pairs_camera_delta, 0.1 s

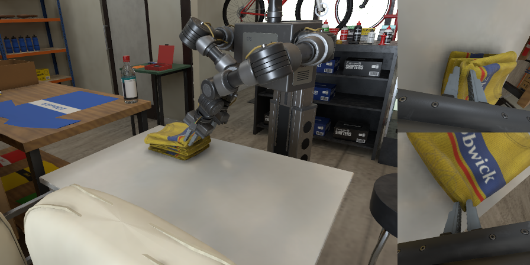R 46 -13 1296, -33 76 56, -55 -64 54, 11. L -41 33 1181, -41 69 60, -71 -65 27, 17. Base. Camera 560, -3 -93 -37

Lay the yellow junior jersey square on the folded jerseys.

R: position x=+0 y=-1 z=-1 rotation rx=-0.2 ry=+0.1 rz=-0.2 grip=+13 | L: position x=+1 y=-1 z=+0 rotation rx=-0.1 ry=+0.1 rz=+0.0 grip=+8 | base forward=+0 left=+0 turn_left=+0.0
